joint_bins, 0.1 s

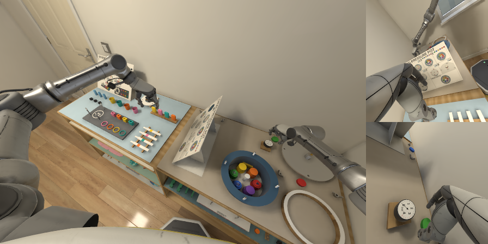R joints 31 51 -41 65 68 -34 -24, 703 -503 901, 9 -15 -98, 88 47 1, 37, tips 13 14 134, 16 88 136, 7 47 80, -11 43 71. L joints 52 62 -44 100 106 -72 -49, 620 256 1154, 0 0 -100, -1 100 0, 42, tips 12 -11 134, 16 -90 135, 6 -47 80, -11 -43 71. Torso joints 933. Base. Camera 134 10 1628, 65 9 -76, 14 -99 0

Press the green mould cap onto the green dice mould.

134 122 128 112 126 130 131 92 128 128 128 128 128 128 128 128 128 128 128 128 128 128 128 128 128 128 128 102 128 128 128 128 128 128 128 128 128 128 128 128 128 128 128 128
